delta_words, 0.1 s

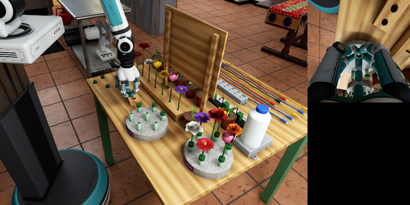R -112 638 892, -1 100 0, 100 1 -6, 19, tips 0 -17 146, 16 -6 146, 11 14 147, -10 14 147, -16 -5 147. Base. Camera 1578, 1 61 79, 100 -1 0

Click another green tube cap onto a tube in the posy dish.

R right 35 up 15 near 39 cw 2 close 15t500508496i487504493m491489493r509488492l514505493 B500500500
